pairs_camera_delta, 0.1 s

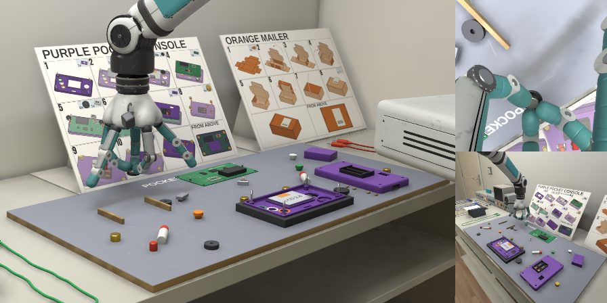R -174 37 1329, -2 97 25, -63 -21 75, 10, tips 0 -13 132, 104 -34 137, 8 10 132, -8 10 132, -107 -35 134. Base. Camera 424, 2 -97 -25

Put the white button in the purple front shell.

position x=+55 y=-9 z=-10 rotation rx=-0.4 ry=+5.4 rz=+0.9 grip=-1 thumb thumb_x=+0 thumb_y=+0 thumb_z=+0 index index_x=+4 index_y=-1 index_z=-4 middle middle_x=+0 middle_y=+0 middle_z=+0 ring ring_x=+0 ring_y=+0 ring_z=+0 little little_x=+3 little_y=+0 little_z=+1 | base forward=+0 left=+0 turn_left=+0.0
